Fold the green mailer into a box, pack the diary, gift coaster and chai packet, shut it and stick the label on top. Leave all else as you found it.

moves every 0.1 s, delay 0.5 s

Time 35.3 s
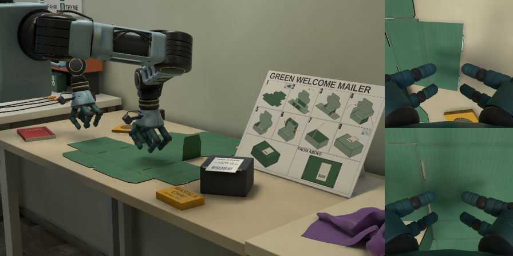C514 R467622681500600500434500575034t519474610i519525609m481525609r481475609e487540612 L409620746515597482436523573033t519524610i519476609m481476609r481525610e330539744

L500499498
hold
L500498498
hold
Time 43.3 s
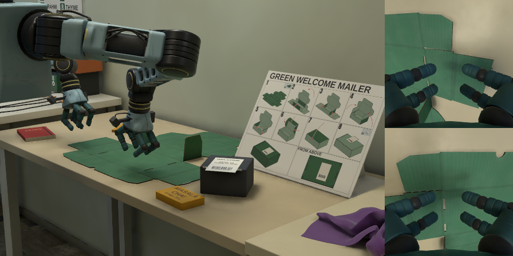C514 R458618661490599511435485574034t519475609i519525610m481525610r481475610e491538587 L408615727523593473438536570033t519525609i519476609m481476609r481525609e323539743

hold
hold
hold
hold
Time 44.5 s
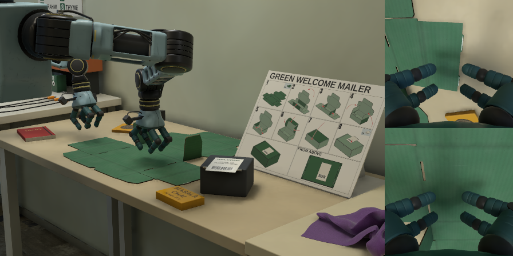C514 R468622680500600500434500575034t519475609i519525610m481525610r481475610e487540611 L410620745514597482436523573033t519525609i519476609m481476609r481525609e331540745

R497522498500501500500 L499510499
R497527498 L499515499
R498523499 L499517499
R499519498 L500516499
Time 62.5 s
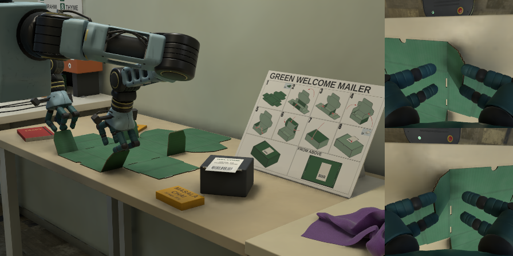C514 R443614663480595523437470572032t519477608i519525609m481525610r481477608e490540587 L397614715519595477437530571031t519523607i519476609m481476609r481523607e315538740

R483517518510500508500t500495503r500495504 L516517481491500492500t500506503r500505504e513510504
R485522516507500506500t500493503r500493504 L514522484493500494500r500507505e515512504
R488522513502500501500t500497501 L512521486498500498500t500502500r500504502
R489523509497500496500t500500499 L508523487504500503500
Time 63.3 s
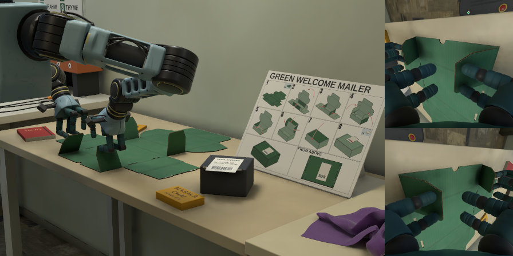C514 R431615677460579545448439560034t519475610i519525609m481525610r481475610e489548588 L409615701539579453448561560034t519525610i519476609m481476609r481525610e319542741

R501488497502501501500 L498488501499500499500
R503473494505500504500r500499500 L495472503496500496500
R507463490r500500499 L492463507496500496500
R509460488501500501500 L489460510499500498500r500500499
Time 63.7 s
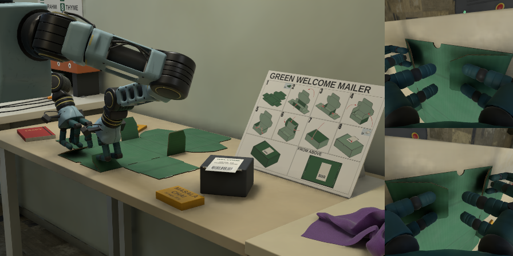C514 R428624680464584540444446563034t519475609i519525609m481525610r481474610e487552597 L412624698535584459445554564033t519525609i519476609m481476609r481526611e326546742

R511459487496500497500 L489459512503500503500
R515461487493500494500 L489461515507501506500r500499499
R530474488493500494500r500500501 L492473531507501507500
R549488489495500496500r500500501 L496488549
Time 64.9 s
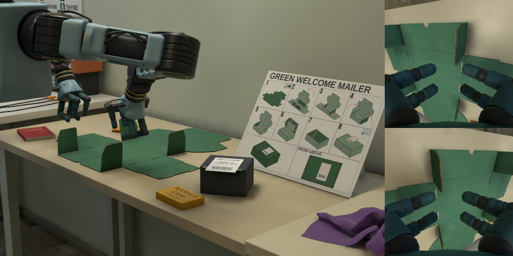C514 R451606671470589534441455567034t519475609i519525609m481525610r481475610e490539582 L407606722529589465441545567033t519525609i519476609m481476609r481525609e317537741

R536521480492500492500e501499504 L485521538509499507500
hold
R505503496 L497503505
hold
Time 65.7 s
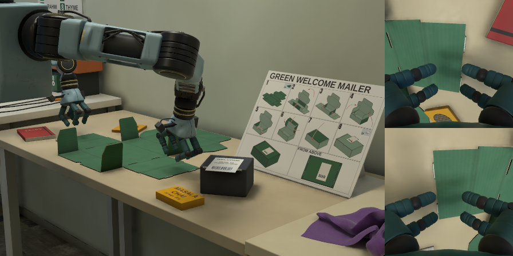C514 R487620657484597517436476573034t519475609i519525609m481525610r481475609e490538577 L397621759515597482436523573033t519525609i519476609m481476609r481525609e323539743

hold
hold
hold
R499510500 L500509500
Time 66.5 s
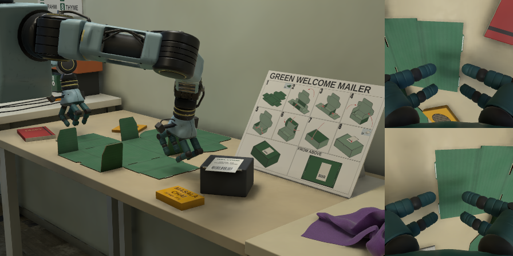C514 R487621657485597517436477573034t519475609i519525609m481525610r481475609e490538577 L397621760514597483436522573033t519525609i519476609m481476609r481525609e323539743

R498515500 L499516498
R497510502 L502509496
R495504505 L505504494
R493504507t500499501r500499501 L507504491t500501501
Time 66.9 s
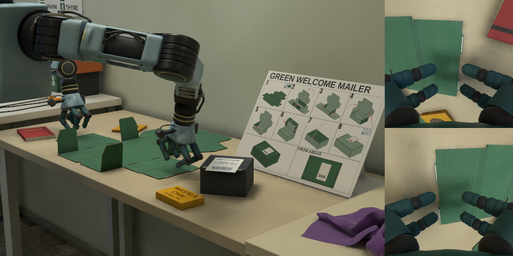C514 R487626657485597517436477573034t519475609i519525609m481525610r481475609e490540579 L397626760515597482436523573033t519525609i519476609m481476609r481525609e325540743

R492503508t500499502r500499502 L507504491t500501502r500501502
R494503506t500498502r500498502 L505503493r500502502
Rt500498503r500498503 Lt500502502
R495499504502500502500 L503500495498501499500t500501502r500501502
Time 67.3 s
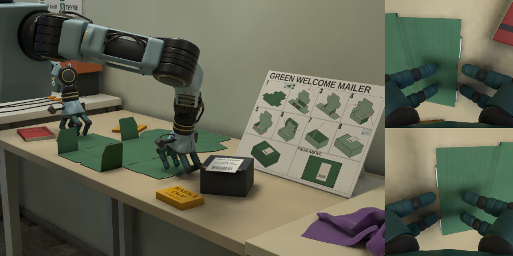C514 R487631658485597517436478573033t519476608i519525609m481525610r481476608e489542581 L398631760515597483436523573033t519524608i519476609m481476609r481524608e326542743

R495495504 L503496495497501498500
R496492504503500503500 L503491495497500497500
R496489503504500503500 L503488495497500497500
R496486503504500503500t500502499 L503486495496500496500
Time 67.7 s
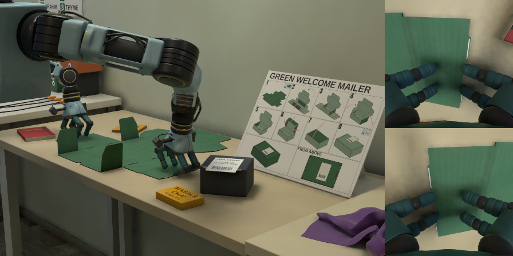C514 R486631659486598516436478573034t519475609i519525609m481525610r481475609e490543582 L399631758515598484435522573033t519525609i519476609m481476609r481525609e327543743

R495485502504500503500t500503498r500503498 L503485495
R496489502 L503489495497500497500t500497498r500497498
Rt500504497r500504497 Lt500496497r500496497
R497498502501500501500t500504497r500504497
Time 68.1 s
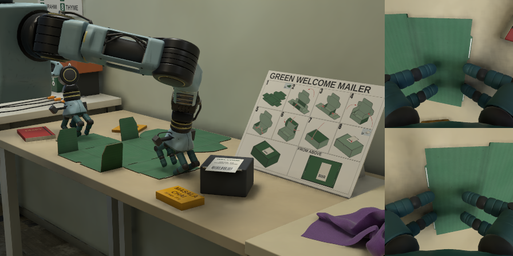C514 R485630660484597517436477573036t519473611i519525609m481525610r481473611e490543582 L400630758516597482436524573035t519527611i519476609m481476609r481527611e327543743

Rt500504497r500504497 Lr500495496
Rt500504497r500504497 Lt500496497
Rt500504497r500504497
R497500503502500501500 L503499495499500499500t500496497
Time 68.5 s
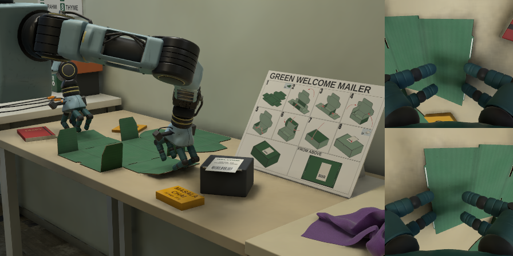C514 R485626660482596521437472572037t519472612i519525609m481525610r481472612e489541579 L400626757519596479437528572036t519528612i519476609m481476609r481528612e325541743

R497498502506500505500 L503498495494500495500r500496497
R497496502511500510500 L502496495489500491500
R497494502514500513500t500503498r500503498 L502494495486500487500
R496493503515500513500 L503493495485500486500
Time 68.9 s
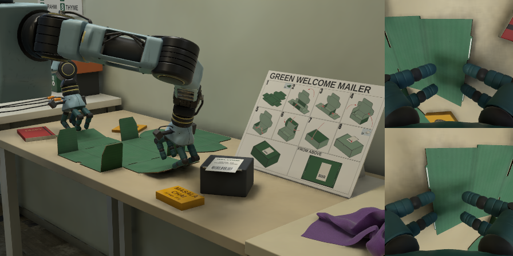C514 R485625660481596521437471572035t519474610i519525609m481525610r481474610e489541578 L400625757519596478437529572034t519526610i519476609m481476609r481526610e324541743

R496492503516500513500 L503492495485500486500
R495491504516500513500 L504492495485501487500r500498499
R495490504516500514500r500502500 L504491494485501486500t500499501
R494489505515500514500t500501501 L505489493485500486500r500499500e503504500
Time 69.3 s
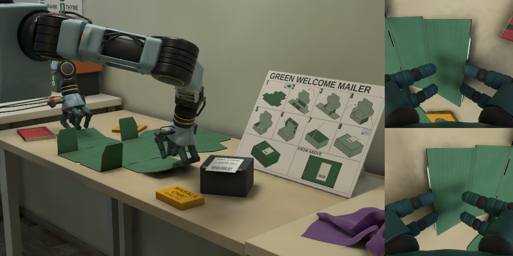C514 R485625660477594526438465571034t519475609i519525609m481525610r481475609e489542576 L400624757523594473438535570033t519525609i519476609m481476609r481525609e324541742

R493488507515500513500r500501501 L507487492485500486500r500499501
R491486509515500513500 L508486490485500487500t500500502
R490485511514500512500t500500502r500500502 L510485488486500488500r500500502
R489487511512500511500e499504501 L510487488488500489500
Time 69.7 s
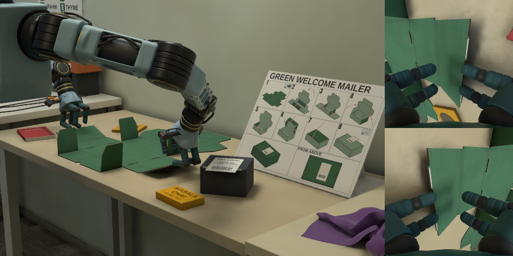C514 R485622660463583542445444562033t519476608i519525609m481525610r481476608e487544570 L400621757537583458445556562032t519524608i519476609m481476609r481524608e322543742

R491491509r500498503e500502502 L508492490492500492500t500502503r500501503
R494498505504500503500t500497503 L505499494497500497500t500503503r500503503
R499507499496500496500r500496504 L500507499504500504500t500505504r500504504
R503514495490500491500t500495504r500495504 L497513503510500509500r500505504
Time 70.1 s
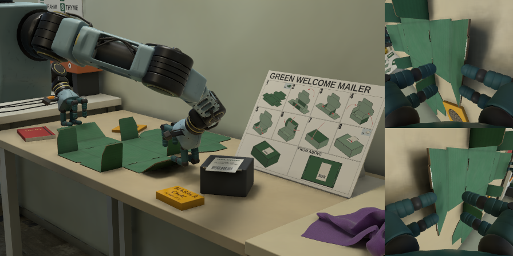C514 R483616662451567556456426550032t519477607i519525609m481525610r481477607e485546567 L401616755549567444456574550031t519523607i519476609m481476609r481523607e323544741

R505518493485500487500 L495518505514501513500t500506504
R506519492484500486500t500494504r500494504 L493520506516501514500t500506504r500505503
R508518490484500485500 L491518509516501514500r500505503
R509514488485500486500 L490514511515500513500t500503502
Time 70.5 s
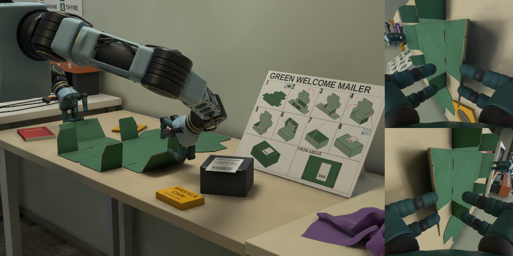C514 R481612664447559561461419544030t519479607i519525609m481525610r481479607e485546567 L403612753554559439461581544030t519521608i519476609m481476609r481521608e323545741

R508507489t500500499r500499500 L491507509511500509500t500501500r500501501
R504502493495500495500t500502498r500502498 Lt500498498r500499498
Lr500498498
Lt500498498
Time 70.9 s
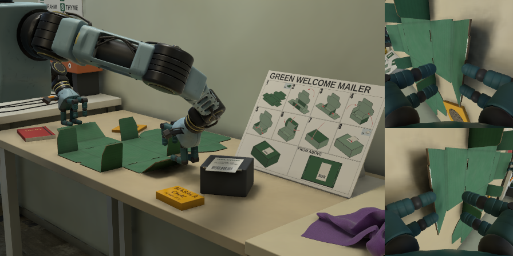C514 R484617661455573551452432555034t519475610i519525609m481525610r481475610e486544568 L401617756544573449452568555034t519525610i519476609m481476609r481525610e322543742

hold
R498496500499500499500t500495505i500506505m500506505r500495505 L502496497501500501500t500505504i500494505m500494505r500505504
R491485504497500497500t500485516i500518520m500518520r500482520 L510485487504499504500t500515516i500481520m500481520r500518519
R483472509494500495500t500481520i500521521m500521521r500479521 L520474475508499507500t500529521i500473521m500473521r500526521
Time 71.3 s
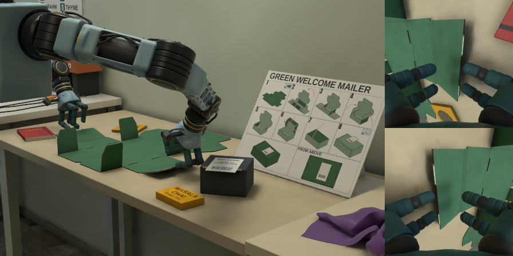C514 R487621658465584540444446564035t519474611i519525609m481525610r481473611e487542569 L398621760535585460445553564035t519527611i519476609m481476609r481527611e322542742

R474466513491500493500r500483515 L529469465511499509500t500524516r500522516
R468466514490500491500i500509506m500509506e507485518 L533472460512500510500i500485506m500485506r500514506
R462472514489500490500t500496502e508486524 L537480457512500511500t500505501i500492502m500492502r500508502
R459478513488500490500e509486530 L538487456512500510500
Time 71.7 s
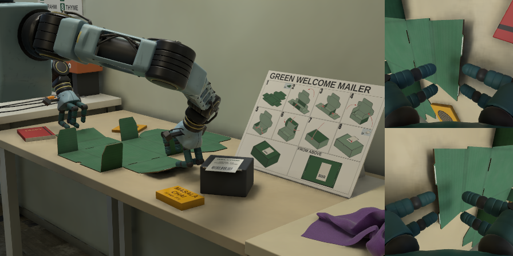C514 R487621658466585539444448564039t519472613i519527612m481528612r481472612e487542569 L398621759534585460444552564038t519528612i519473611m481473611r481527612e321541742

R456485511487500489500 L539492455512500510500e547499510
R454489510487500489500 L539494454511500510500
R452492509488499489500 L539495454511500510500
R451493509488499489500 L539496454511500509500
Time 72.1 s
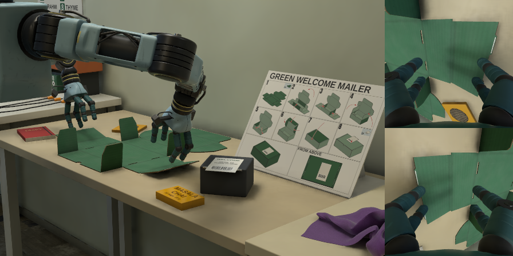C514 R480611661472590532440457568075t519455630i519546630m481546631r481453630e488538571 L406613750526592470439540569089t519554631i519449630m481449630r481551630e322538742

R451494509488500489500 L539495454511500509500
R455494508488500490500 L536496458510500509500
R469496505492500493500 L525497470507500506500
R484498502
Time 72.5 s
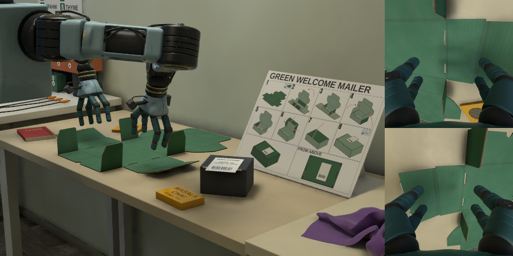C514 R466605666484597518436476573079t519452631i519548631m481548631r481453631e491534583 L419609735514598484435521573095t519556631i519445631m481445631r481555631e336538746

hold
hold
hold
hold
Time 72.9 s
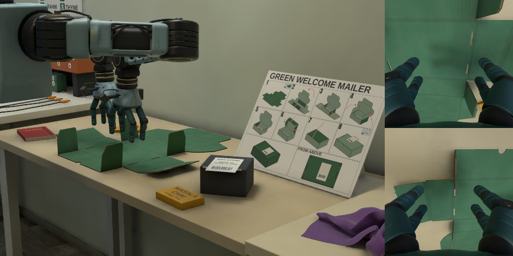C514 R450603669497600503434496575079t519452631i519548631m481548631r481453631e490532603 L432608720503600497434504575095t519556631i519445631m481445631r481555631e359539744

hold
R499500500
R499500500 L499499499
hold
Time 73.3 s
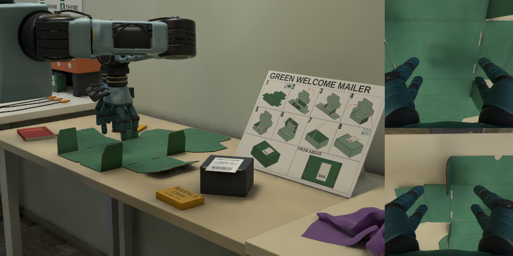C514 R446603669500600500434500575079t519452631i519548631m481548631r481453631e489532609 L435608716500600500434500575095t519556631i519445631m481445631r481555631e365539743

hold
R499504499 L499512500
R500508499 L499524499
R500512498 L499534499
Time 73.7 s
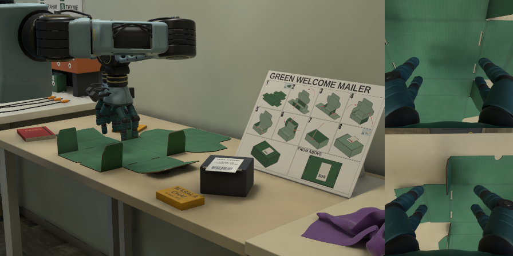C514 R446603669500600500434500575079t519452631i519548631m481548631r481453631e489532608 L435608717500600500434500575095t519556631i519445631m481445631r481555631e364539743

R500513498 L499534499e507512495
R499513498 L499531499501501500500
R499512499 L499526499
R499513498 L499520499
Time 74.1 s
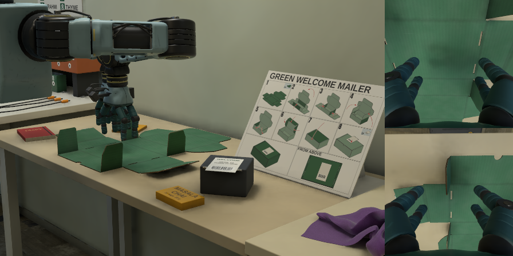C514 R446603669500600500434500575079t519452631i519548631m481548631r481453631e489532609 L435608717500600500434500575095t519556631i519445631m481445631r481555631e364539743

R500512499 L499514499
R500512499 L499511499
R499512499 L499508500
L499508499
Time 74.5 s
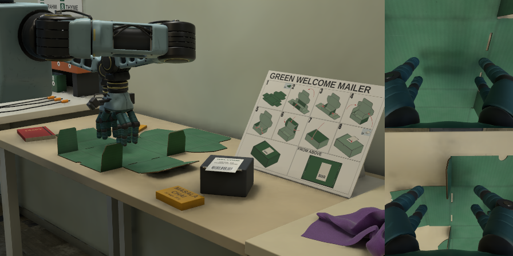C514 R446608669500600500434500575079t519452631i519548631m481548631r481453631e489534609 L435620716500600500434500575095t519556631i519445631m481445631r481555631e366543741

R499504498 L499507499
R500501499
hold
L499507500
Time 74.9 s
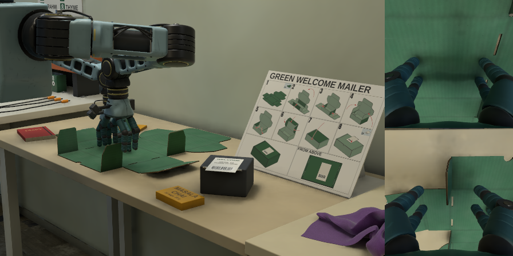C514 R446612669500600500434500575079t519452631i519548631m481548631r481453631e488536609 L435626716500600500434500575095t519556631i519445631m481445631r481555631e367546740

Lm500499500
Li500499500
Rt500509500i500492500m500492500r500508500 Lt500499501
Rt500522500i500485500m500485500r500515500 Li500499501
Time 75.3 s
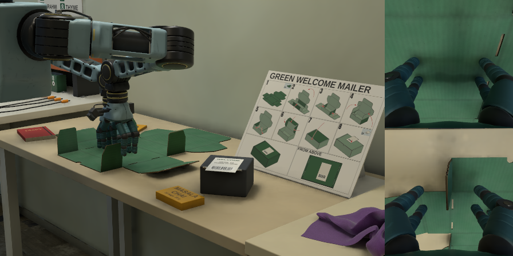C514 R446614668500600500434500575079t519452631i519548631m481548631r481453631e488537609 L435627716501600500434500575095t519556631i519445631m481445631r481556631e367547740

Rt500519502i500487501m500485500r500515500
Rt500516501i500485499m500486500r500513500
Rt500515500i500485498r500508500 Lr500499500
Rt500517499i500485498
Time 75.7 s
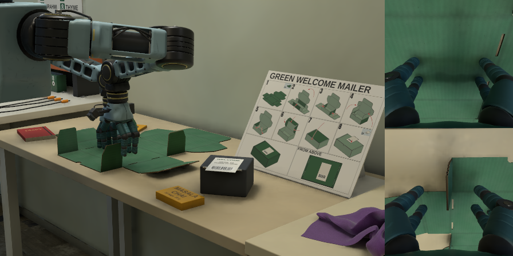C514 R446614669500600500434500575079t519452631i519548631m481548631r481453631e488538609 L435627716501600500434500575095t519556631i519445631m481445631r481556631e367547740

Rt500517498i500485497 Lt499499500
Rt500513498i500487497
Ri500487496 Li500499500
Rt500503499i500488497
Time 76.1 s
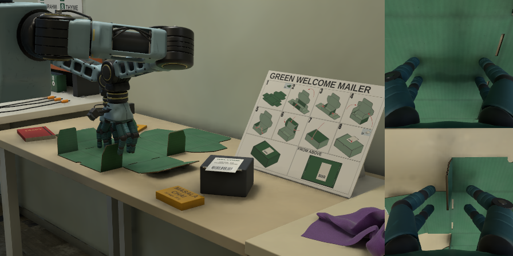C514 R446614669500600500434500575046t519472632i519534631m481534631r481467631e488538609 L435627716500600500434500575095t519556631i519445631m481444631r481556631e367547740

Ri500489497
Ri500490497
Rt500502499i500489496 Li500498500
Rt500505498i500488494
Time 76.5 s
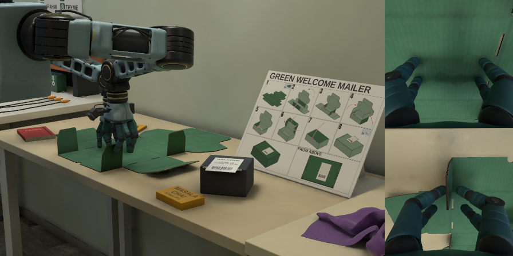C514 R446614669500600500434500575010t519491631i519517628m481529631r481471631e488538609 L435627716500600500434500575095t519556631i519445631m481444631r481556631e367547740

Rt500507498 Lr500499501
Rt500510497i500489494
R501499501t500512495
R505498506
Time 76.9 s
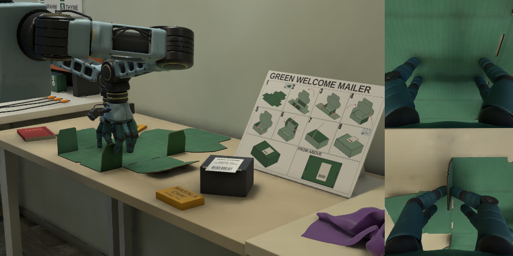C514 R446614669500600500434500575000t519493631i519508626m481529631r481471631e488538609 L435627716500600500434500575095t518556631i519445631m481444631r481556631e367547740

R509497512
R512497517
R514498519t500501499 Lt500499501m500500501
R516500520t499502498
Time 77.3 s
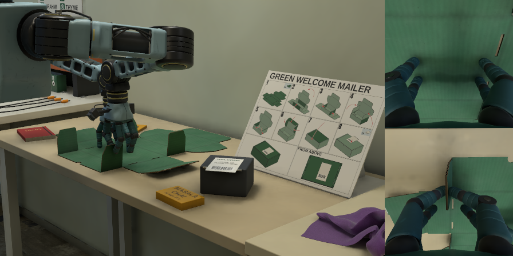C514 R446614669500600500434500575000t519493631i519506626m481529631r481471631e488538609 L435627716500600500434500575095t518556631i519445631m481444631r481556631e367547740

R516502520t498504498
R516504519t498508496
R516507517t498513494 Lt500496501i500506501m500506501r500495501
R516510516t499516493 Lt500491501i500515502m500514502r500486502
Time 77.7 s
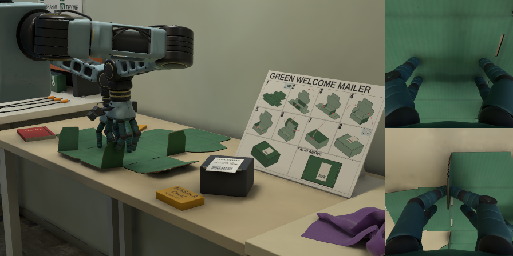C514 R448613671500600500434500575000t519494631i519507627m481529631r481471631e488537610 L435627716500600500434500575095t518556631i519445631m481444631r481556631e367547740

R516514515e496503509 Lt500485502i500524502m500523502r500478502
R515517513 Lt500484502i500525502m500525502r500476502
R514519512 Lt500489501i500518501m500518501r500483501
R512522510 Lt500497500i500507501m500507500r500493500
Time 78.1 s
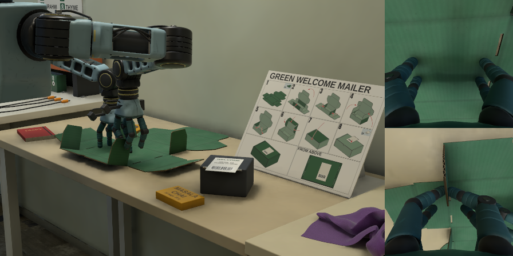C514 R453613678500600499434500575000t518490631i519504625m481529631r481471631e487537613 L436627717500600501434500575098t518557631i519442631m481443631r481556631e367547740

R509523508 L498506500t500502500i500499500m500499500r500500499
R505518505 L498488500t500504500i500496500m500496500r500503500
L498467500t500505500i500495500m500494500r500505500
R499505499 L499445500t500505499i500494499m500494499r500506499
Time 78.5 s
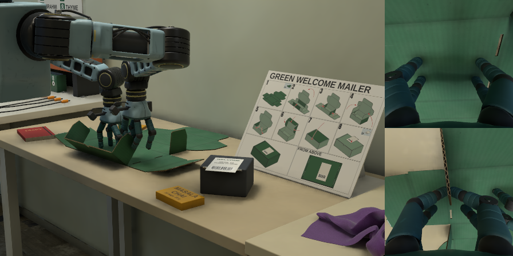C514 R458616682500600499434500575000t517494630i519508626m481529631r481471631e486538616 L436626716501600501434500575080t518549632i519452632m481453633r481547633e367546740

L497435497t500507499i500491499m500490499r500510499
L491439491m500492499e492473507
L482449484i500494499m500494499e488476507
R499503499500500500500 L470467473
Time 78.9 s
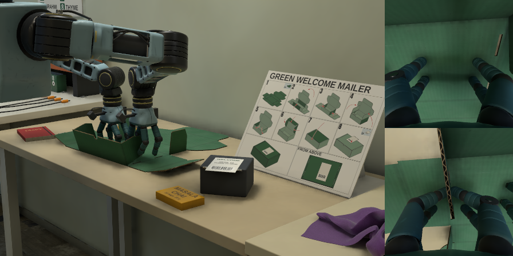C514 R462622686499600499434500575000t517496629i519509627m481529631r481471631e484541618 L435626716500600500434500575076t518547633i519455632m481456633r481544632e367546740

L461487466
L464514468
L473536476
R499503498 L486551487499500501500
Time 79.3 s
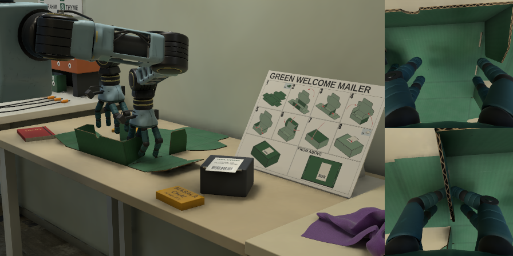C514 R462623686500600500434500575000t517496629i519509627m481529631r481471631e484541618 L434607716501600501434500575091t518555632i519447632m481447632r481553632e364539743

L495555494
R500500499500500500500 L500500499500500500500
hold
hold
